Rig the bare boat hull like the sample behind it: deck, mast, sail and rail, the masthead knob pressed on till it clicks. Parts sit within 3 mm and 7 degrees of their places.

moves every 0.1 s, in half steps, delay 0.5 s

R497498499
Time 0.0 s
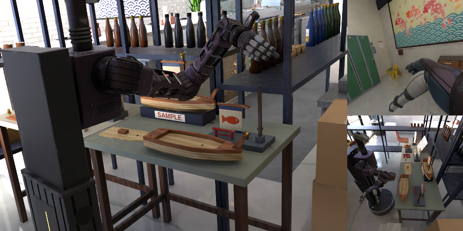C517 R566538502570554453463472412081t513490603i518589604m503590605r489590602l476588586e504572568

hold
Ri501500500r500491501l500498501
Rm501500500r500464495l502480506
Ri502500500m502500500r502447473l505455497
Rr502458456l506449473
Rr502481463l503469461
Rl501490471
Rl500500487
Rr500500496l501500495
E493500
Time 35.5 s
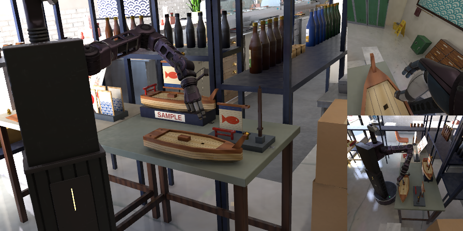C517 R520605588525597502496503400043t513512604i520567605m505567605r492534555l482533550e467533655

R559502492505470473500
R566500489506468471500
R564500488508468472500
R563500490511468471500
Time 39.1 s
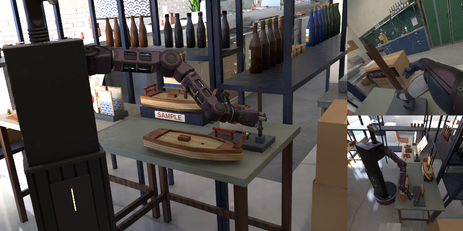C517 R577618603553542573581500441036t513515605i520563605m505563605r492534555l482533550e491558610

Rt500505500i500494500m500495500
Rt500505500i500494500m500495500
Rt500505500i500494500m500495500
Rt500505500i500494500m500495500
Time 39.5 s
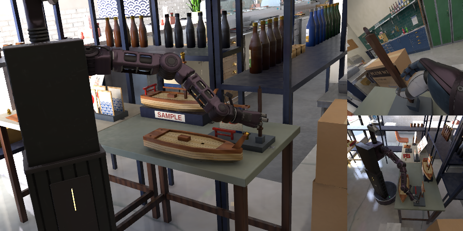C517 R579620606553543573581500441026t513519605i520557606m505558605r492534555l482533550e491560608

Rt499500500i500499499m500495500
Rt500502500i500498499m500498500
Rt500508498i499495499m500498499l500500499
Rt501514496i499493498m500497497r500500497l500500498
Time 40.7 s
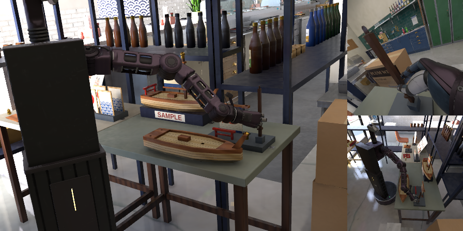C517 R580621607553543573581500441008t513527605i521546606m506547605r492534553l482533548e491560608

R496436502r500501498l500501498
R492438502500504500500
R486436500501512498500
R474436500501522498500
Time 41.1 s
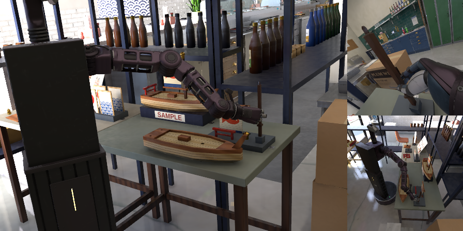C517 R580616607553543573581500441008t513526605i520546606m506547605r492534550l482533546e491558611

R464436501500532500500r500501499l500501499
R457434501500538500500
R453434499500542500500
R450438497499544497500
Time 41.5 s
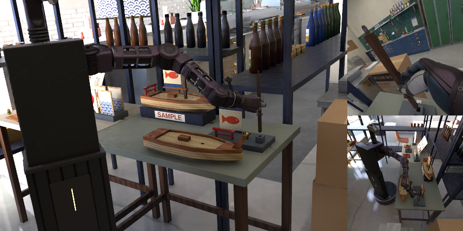C517 R579604607554543572580501440008t513526605i520546606m505547606r492535548l482534544e490552619

R443448497499544497500
R434462496499544497500
R428476495500544500500
R422488493500544500500
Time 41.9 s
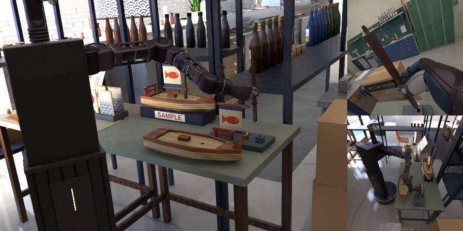C517 R573591606568543559565501424008t513526605i520546606m505547606r492535547l482535543e484546635

R419496494500544500500
R419500494500544500500
R417502493499544502500
R419504494499544502500t503512497m500495497r499501500
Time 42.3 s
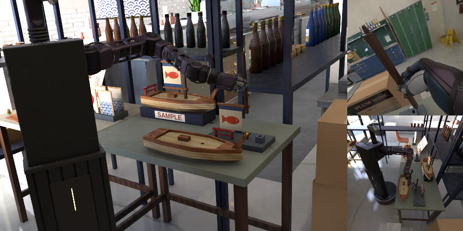C517 R562582604583542537541500409008t513526605i520546606m505547606r492536547l482535543e472542650

R420506492499544502500
R426514494502544501500
R430526494502544501500
R441540496500544500500
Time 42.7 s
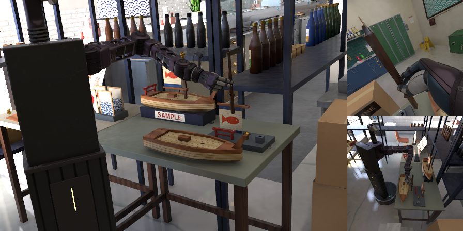C517 R549581602590542515516500401008t513526605i520546606m505547606r492536547l482535543e460541661

R448554496499544502500
R454562497501544503500
R459564498501542503500
R464562497502538501500e514538490
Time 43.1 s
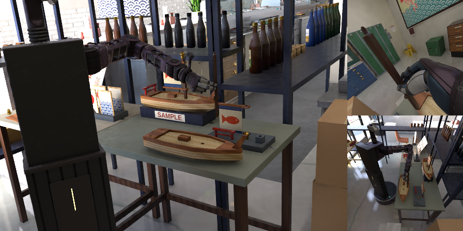C517 R532582600590542486484500401008t513526605i520546606m506547605r491536547l482535543e448544668

R472560496502530501500e516530489
R480552497502520501500
R489540498
R494526499500504500500
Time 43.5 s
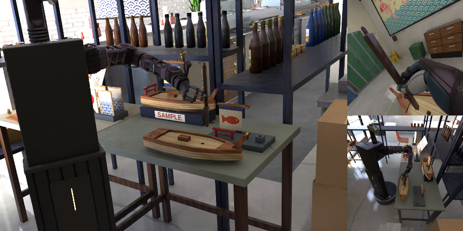C517 R524591599583542464460500408008t514526605i520546606m506546605r491536547l482535543e443553670

hold
hold
hold
hold
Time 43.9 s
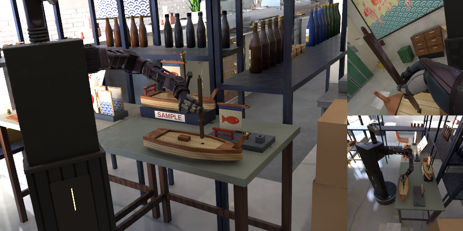C517 R518604598573542447441500419008t514526605i520546606m506546605r491536547l482535543e445560668

hold
hold
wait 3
R501500498
Rt501513496i499494498m499496499
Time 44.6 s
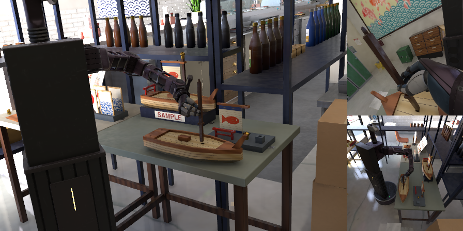C517 R517606598573542446440500420008t514526605i520546606m506546605r491536547l482535543e445562668

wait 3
R497502498500502500500
R497504498498504499500
R498508499
R497510501
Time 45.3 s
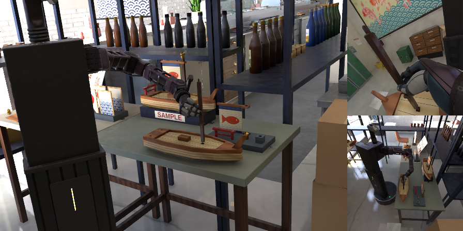C517 R518606597573542446440500420008t513526605i521546606m505547606r491536547l482535543e445562667

R498512499501500498500
R498512499
R498512499
R498496499
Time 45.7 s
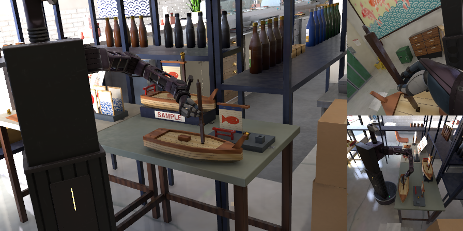C517 R517607597572542444439500421008t513527605i521546606m505547606r491536547l482535543e446563667

Ri498492497m500495497
hold
hold
hold
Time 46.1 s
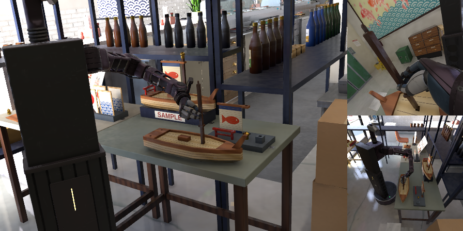C517 R517609597572541444439500421008t514527605i521546606m505547606r491536547l482535543e446564667

hold
R497492501
R497484501
hold
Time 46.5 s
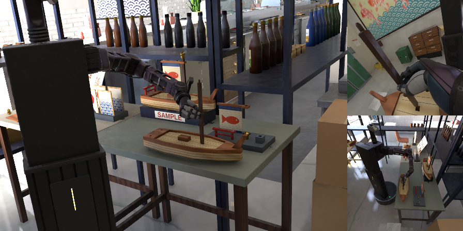C517 R517608597572542444439500421007t514527605i521546606m505547606r491536547l482535543e446564667

hold
R498498499
hold
hold
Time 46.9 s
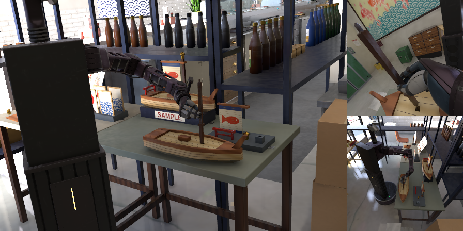C517 R517608597572542444439500421007t514527605i522546606m505548606r491536547l482535543e446564667

hold
hold
R500502500504502498500
R500502500507504497500
R499502502509504496500
R497502501509504496500
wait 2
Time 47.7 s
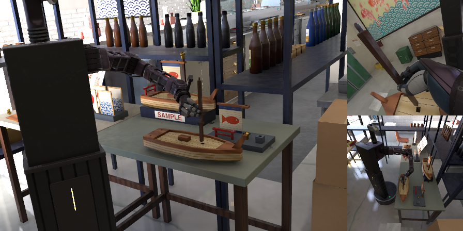C517 R517606597572542444439501421007t514527605i522546606m505548606r491536547l482535543e445563667

hold
hold
hold
hold
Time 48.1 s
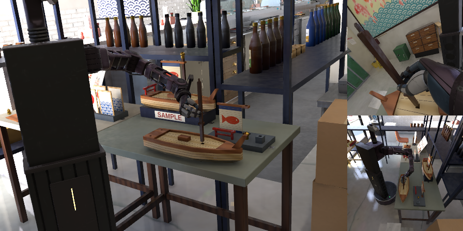C517 R517607598571543445437506423007t514527605i522546606m505548606r491536547l482535543e447561667

hold
R498500499
R498504499500502500500
R498508499
R498510499
R498510499
R498510499
R497510501
R497510501
R497512501
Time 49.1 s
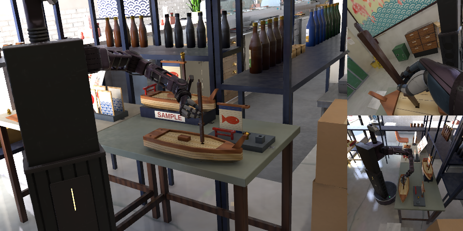C517 R518608597571543444436507424007t514527605i522546606m505548606r491536547l482535543e447561667

R498512499
R498512499
R498510499t502512496i497492497m500494497
R498510499
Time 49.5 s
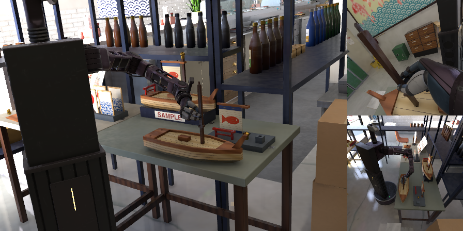C517 R518610597571543444436507424007t514527605i522546606m505548606r491536547l482535543e448563666

R498510499
R498512499
R496512500
R496512500
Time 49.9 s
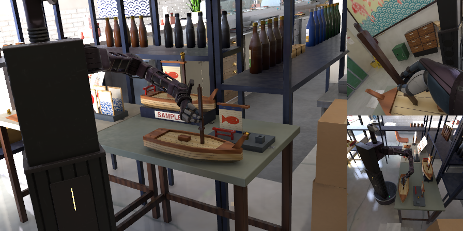C517 R518613598571543444436507424007t514527605i522546606m505548606r491536547l482535543e448564666

R497512501
R498508499
R498504499
hold
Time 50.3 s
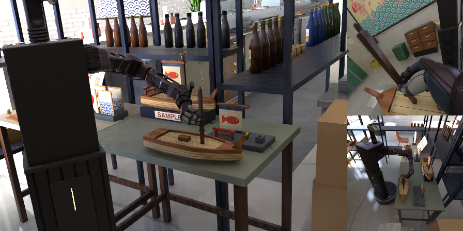C517 R518615597571543444436507424008t514526605i521546606m506547605r491536547l482535543e448566665

hold
hold
Rt501506499i499496499m499497499
Rt501500500i500499500m500499500
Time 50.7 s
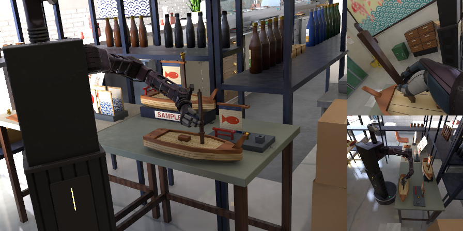C517 R517617598571543444436507424008t514526605i521546606m506547605r491536547l482535543e448568665

Rt500498500i500502500m500502500
Rt500496500i500504500m501504500
Ri500504500m500504500
Rt500498500i500505500m500504500r500500501l500500501
Rt499503500i499505500r500498503l500499503
Ri499503499r501497504
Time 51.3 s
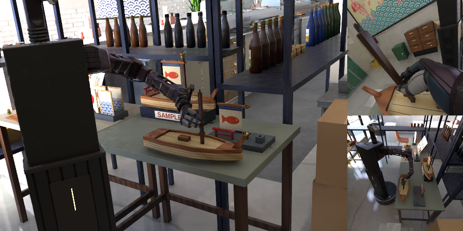C517 R517618597571543444436507424009t514525605i521546606m506548606r491536547l482535543e448568665

Rm499501499r500499504l501498504
Rm499500500r500500503l500500503
Rr500500503
Rl500500501
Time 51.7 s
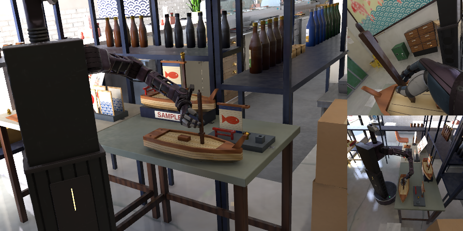C517 R517618597571543444436507424017t514522605i521550606m506552606r491536547l482535543e448568665

Rr500500502l500500501
R497498501t500495500i500505500m500505500
R487492509t500488500i500512500m500512500r500500501l500500501
R475484517l501499502
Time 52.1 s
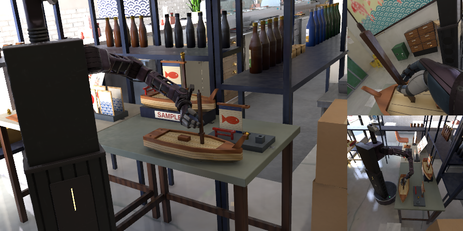C517 R517618597571543444436507424016t513525605i520553605m505553605r492534552l482533547e448568665

R459468531t500493499
R453448537
R465420530502498501500
R483396515501494503500
R499384506501488506500
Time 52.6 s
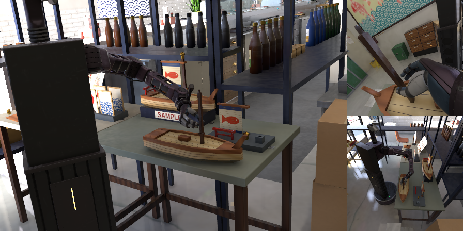C517 R517617598571543444436507424025t513520605i520558605m505558605r492534555l481534549e447567665

R507384504500482507500
R512410507498474511500
R515440510496466514500
R519472512497462517500
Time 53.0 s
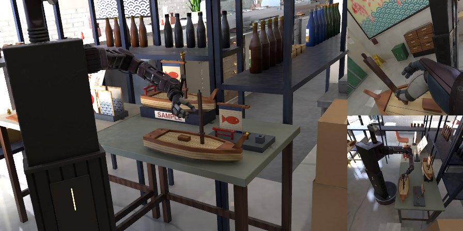C517 R509605605571544445437507423039t513514604i520565605m505565605r492534555l482533550e439559671

R519488512497462517500
R519496512497462517500
R518496513497462517500
R519496514497462517500
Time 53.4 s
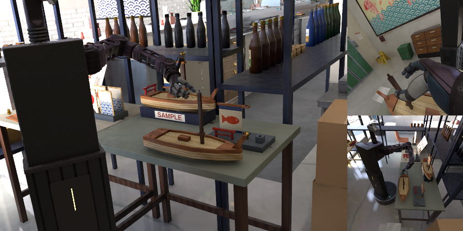C517 R510587606574548454445505417039t513514604i520565605m505565605r492534555l482533550e434542673

R519498512496462518500
R520498513496462518500
R519498512497462520500
R520496513498462518500
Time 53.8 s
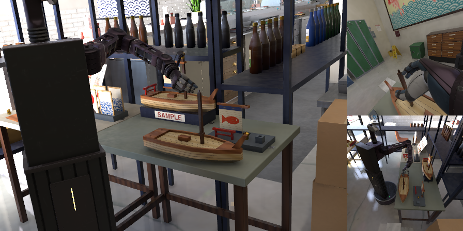C517 R515584610578558475471497404039t513514604i520565605m505565605r492534555l482533550e433535672

R519498512498462518500
R520496513497462517500
R519498514497462517500
R519496514497462517500
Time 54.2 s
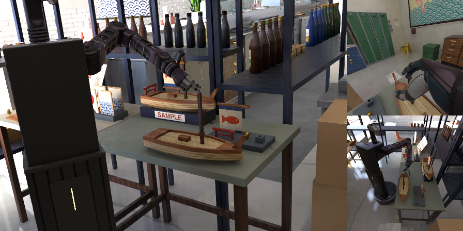C517 R519584613574567492497492400039t513514604i520565605m505565605r492534555l482533550e435528671

R520496513498462518500
R520496513498462518500
R522498514498462518500
R521498515497462517500
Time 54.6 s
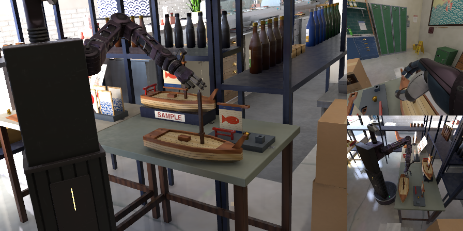C517 R522584616566575507520491402039t513514604i520565605m505565605r492534555l482533550e439520667

R521498515497462517500
R521498515495462516500
R523496517493462515500
R523496517491462511500
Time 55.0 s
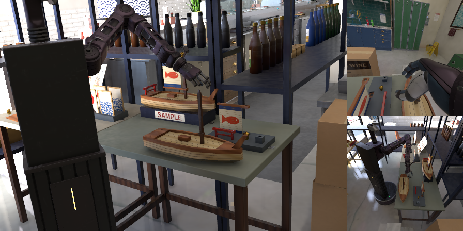C517 R527584620551583523549494413039t513514604i520565605m505565605r492534555l482533550e446511660

R522498518487460509500
R519498519485460505500
R519498519485462502500
R519498519484462499500
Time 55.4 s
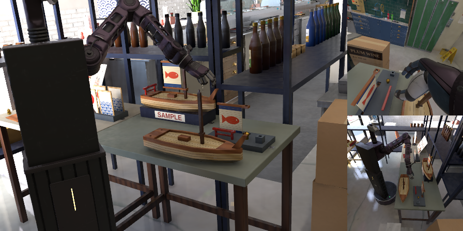C517 R530584623536588531567498426039t513514604i520565605m505565605r492534555l482533550e453503650

R519498519482462498500
R519498519482462496500
R519498519482464496500
R519498519483462497500
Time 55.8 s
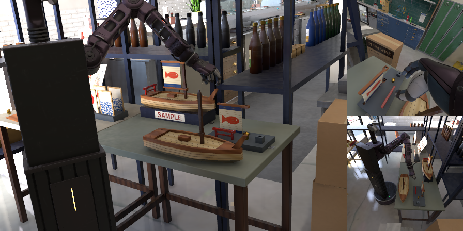C517 R535584627520593530586498450039t513514604i520565605m505565605r492534555l482533550e458500643

R518496521482462498500
R517498518482462498500
R519498519482462496500e517512492
R519498519482462496500e517512492
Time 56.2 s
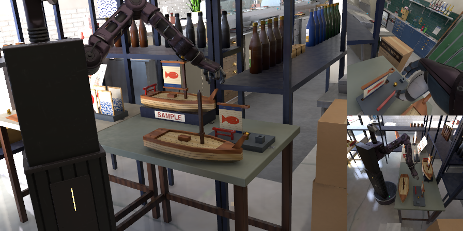C517 R539584630515596524595493471039t513514604i520565605m505565605r492534555l482533550e461501642

R518498521483462497500e514522504
R516498520482462498500e512532515
R516500520482464498500
R516500520480464497500
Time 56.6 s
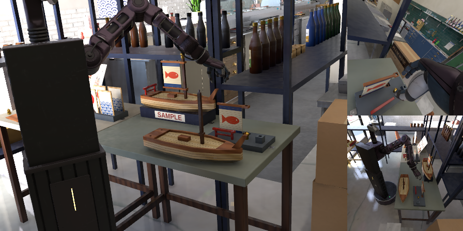C517 R543584634511598514599489500039t513514604i520565605m505565605r492534555l482533550e463504642

R517498518482462496500
R517498518483462497500
R517498518483462497500
R516500520482462498500
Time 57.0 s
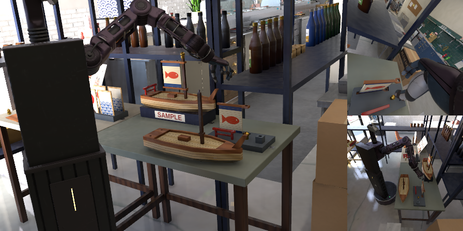C517 R547584637510599505596489527039t513514604i520565605m505565605r492534555l482533550e466508643

R516502520482462496500
R516520520483464497500
R515542517484464495500
R510574514489472495500
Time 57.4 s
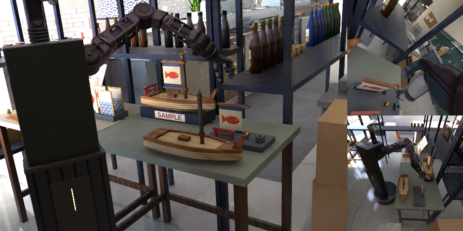C517 R551584640512599496587491549039t513514604i520565605m505565605r492534555l482533550e468512643

R506594509493482496500e540550478
R505594503497490498500
R504576500499494497500
R501554498
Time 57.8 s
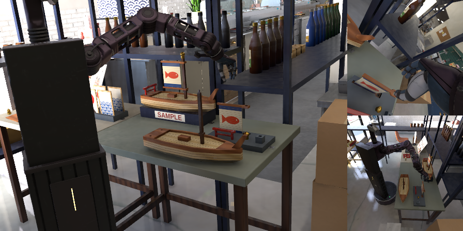C517 R555586644516598487569498572039t513514604i520565605m505565605r492534555l482533550e472516642

R499536497
R498518499
hold
hold
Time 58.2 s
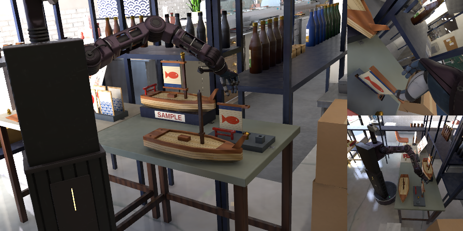C517 R557603646520597484560501580039t513514604i520565605m505565605r492534555l482533550e478525639

hold
hold
R496498500
hold
